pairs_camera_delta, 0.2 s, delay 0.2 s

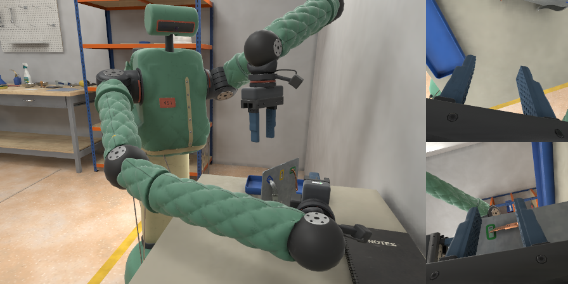R 224 101 654, 30 -27 92, -1 96 29, 40. L 127 -17 740, 4 97 23, -74 19 -65, 50. Camera 409, 0 -96 -28

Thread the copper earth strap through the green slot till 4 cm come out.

R: position x=-15 y=-32 z=-34 rotation rx=-0.4 ry=+4.0 rz=+1.1 | L: position x=-4 y=-9 z=+4 rotation rx=+0.1 ry=+0.0 rz=+0.1
